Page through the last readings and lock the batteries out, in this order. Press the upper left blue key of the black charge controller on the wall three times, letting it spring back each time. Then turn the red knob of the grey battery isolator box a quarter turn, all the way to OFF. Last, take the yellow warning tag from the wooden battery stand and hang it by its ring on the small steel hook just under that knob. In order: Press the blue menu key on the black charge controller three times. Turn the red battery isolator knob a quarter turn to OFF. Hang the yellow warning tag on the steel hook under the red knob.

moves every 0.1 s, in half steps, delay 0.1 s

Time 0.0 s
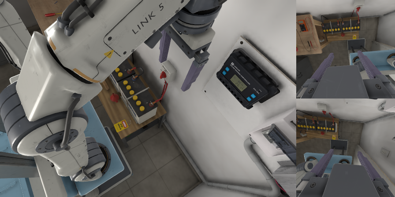C565 R518581304500600500553500415080e466557269 L444585397500600500553500415080e408555343

hold
R504504501501500496500 L507508499501500498500
R511508504505500493490 L520520499503500493500
R523518512510500485500 L542544497508502486500
R539530520517500474491 L569570495512502477494
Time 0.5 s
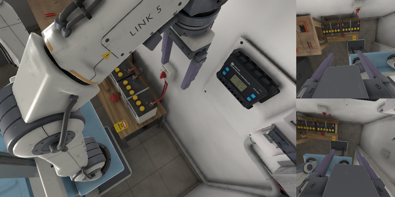C565 R520583305504600503553500415070e464556268 L447589397504600502553500415080e407555341

R553542528521500463500 L589592493515502469500
R563548532526500457491 L601604491517502464500
R568552536528500451500 L605610490519502463500
R569552536531500450490 L607612491520500461500
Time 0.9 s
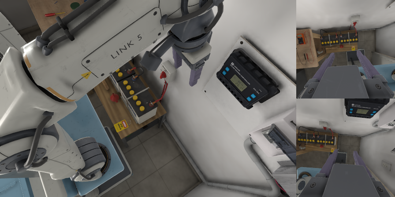C565 R530591310529594518553500415052e454555261 L464607396524596512551498414074e401556334

R569550536531500450500 L607610491520500461500
R568548534531500450491 L604610492520500461491
R566548533531500450500 L605608490521500463500
R563546532531500450492 L603608492523500464500
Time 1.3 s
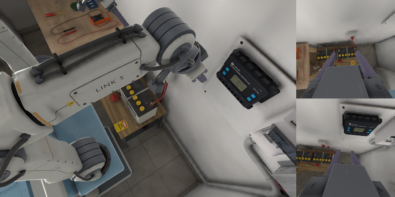C565 R543601317555576534553500415033e446556256 L484627395545586524551497414065e400556334

R561544531530500452500 L604608492524500462500
R557542529528500451492 L604608494526500463494
R552540525528500453500 L601608495526498463500
R548536526529500455492 L598608492526498461500
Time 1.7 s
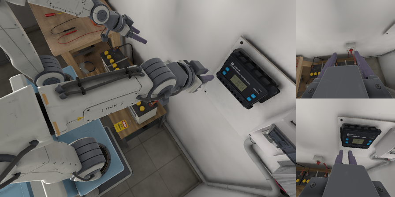C565 R553609322574549546553500415017e447556256 L502647394562569536551499414059e413556344

R545532522528500457500 L591604487527498459500
R543528522526500457492 L579600484527498459491
R539520520525500458500 L559592487530498458500
R536512519525500460500 L539582490531498454500
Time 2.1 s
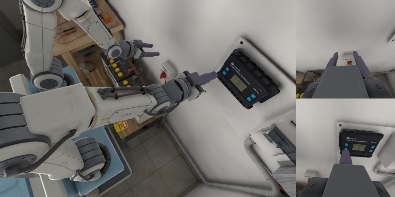C565 R561614326583520551553500415000e459556264 L517665392576545547552501415050e446567354

R529502514520500467500 L518566492531498450500
R518498509514500475500 L505550498530500447500
R510494506508500486500 L498532499526502452500
R503496503505500493500 L495520502519502463500
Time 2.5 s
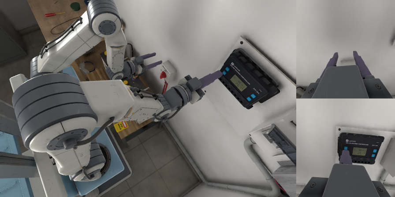C565 R565615328585501552552500415000e471558271 L519676391584512553553501415050e474596360

L497510503513500477500
hold
L500500500
hold
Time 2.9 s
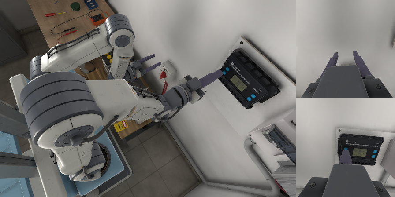C565 R566615328585500552552500415000e471558271 L519678391585500553553500415050e479606362

hold
R502500501
R511500504
R522500511
R528500516
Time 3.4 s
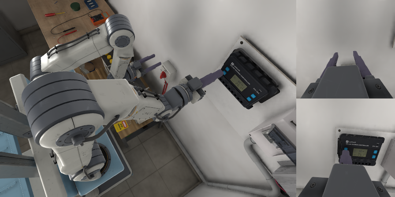C565 R567615329585500552552500415000e473558272 L519678391585500553553500415050e479606362

R529502518
R528500516
R523500513
R514500508
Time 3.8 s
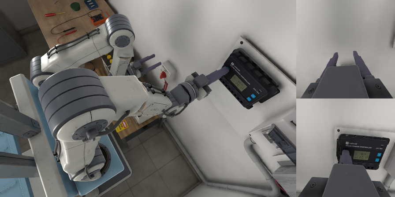C565 R572615332585500553553500415000e477559274 L519678391585500553553500415050e479606362

R504500501
R491500494
R481500488
R493500495
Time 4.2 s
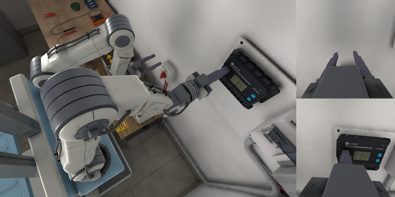C565 R571615331585500553553500415000e476559274 L519678391585500553553500415050e479606362

R514500508
R521500513
R509500506
R491500494
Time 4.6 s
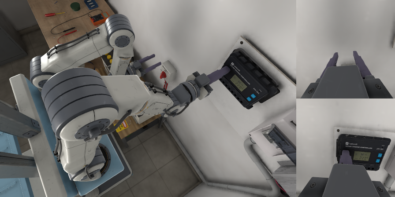C565 R572615332585500552552500415000e477560274 L519677391585500553553500415050e479606362

R481500488
R493500495
R513498510
R521500513
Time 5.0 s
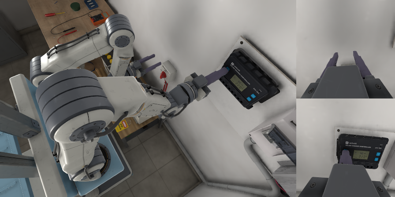C565 R572615332585500552552500415000e476559274 L519678391585500553553500415050e479606362

R509500506
R491500494
R473498483500500500540
R446482468500500500540
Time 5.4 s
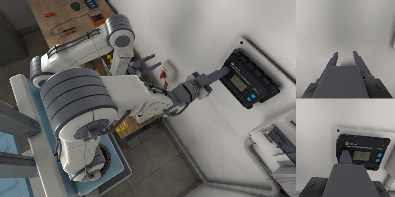C565 R571615331585500553553500415003e475559273 L519678391585500553553500415050e479606362

R431464457500500500540
R436458461500500500540
R452466470500500500537
R474480483
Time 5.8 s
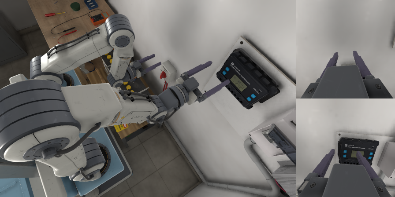C565 R560608324585500553553500415080e461556265 L519678391585500553553500415050e479606362

hold
hold
hold
hold
R500506500 L500506500
